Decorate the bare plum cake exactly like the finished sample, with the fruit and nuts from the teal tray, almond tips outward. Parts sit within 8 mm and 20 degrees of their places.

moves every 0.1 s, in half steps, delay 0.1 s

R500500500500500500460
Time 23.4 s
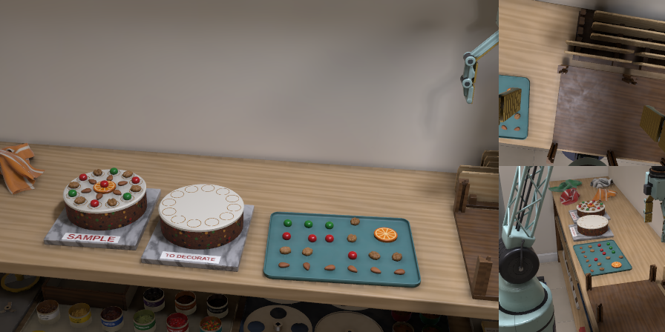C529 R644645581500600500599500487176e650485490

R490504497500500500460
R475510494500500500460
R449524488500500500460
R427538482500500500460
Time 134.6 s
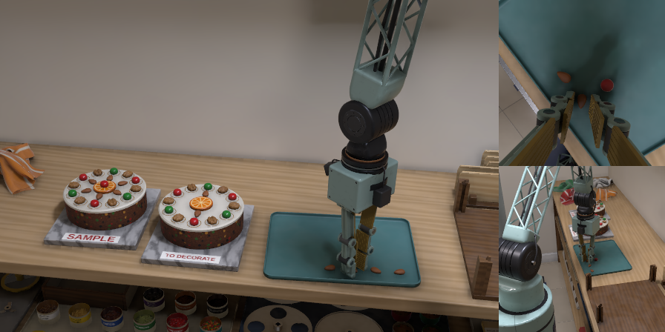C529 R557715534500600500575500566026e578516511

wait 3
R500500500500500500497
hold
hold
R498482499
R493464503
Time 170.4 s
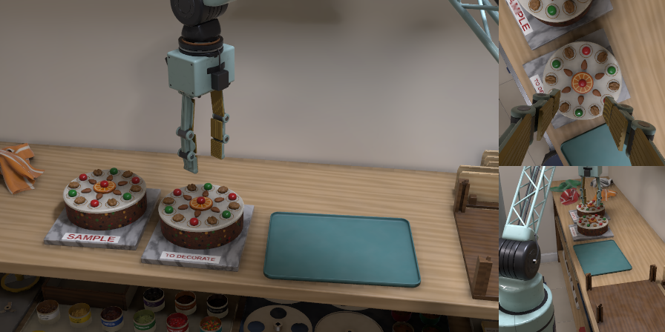C529 R477667569499600501564500576079e560526506

R518452486498500499540
R510480493498500496540
R505494496498500496540
R500502500498500499539
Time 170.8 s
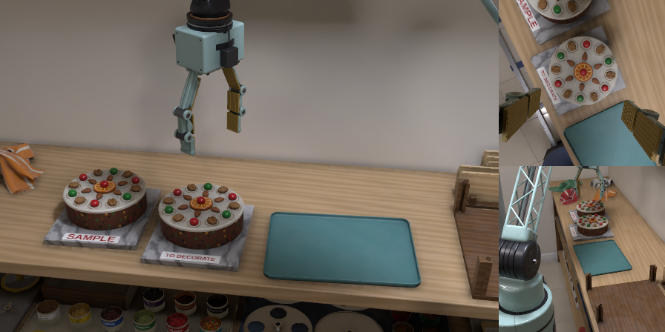C529 R481656566499600501565500576137e566519501

R500502500498500499500
hold
hold
hold
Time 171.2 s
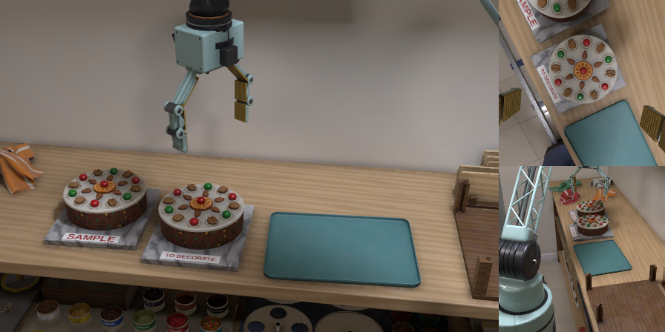C529 R481656566500600500565500576176e566519502

hold
hold
hold
hold
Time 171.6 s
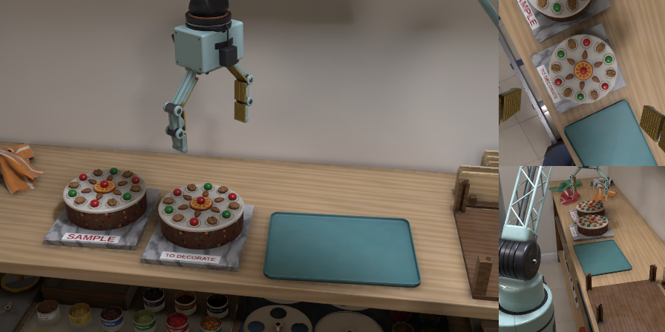C529 R481656566500600500565500576176e565519502

hold
hold
hold
hold
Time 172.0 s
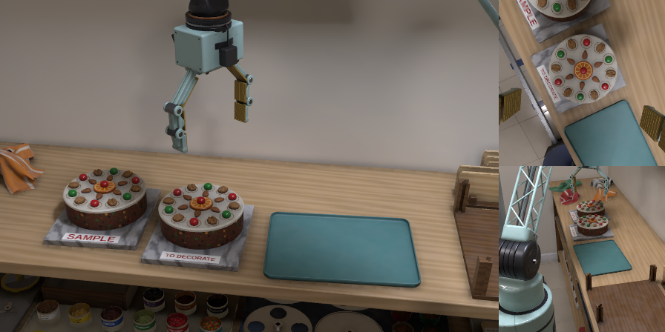C529 R481656566500600500565500576176e565519502

done
